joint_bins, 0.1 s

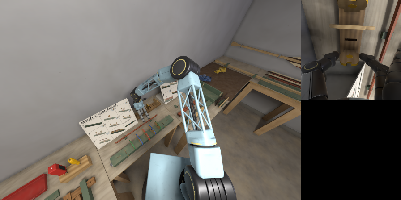R joints -9 59 39 98 -52 43 -151, 617 414 75, 0 0 -100, -70 -72 0, 56, tips 0 -45 176, 30 123 158, 0 34 178, -30 123 158. Torso joints 652. Base. Camera 18 214 951, 66 9 -74, 13 -99 0

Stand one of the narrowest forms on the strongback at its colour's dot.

128 128 128 128 128 128 128 84 128 123 128 128 128 128 128 129 128 128 128 128 128 128 128 128
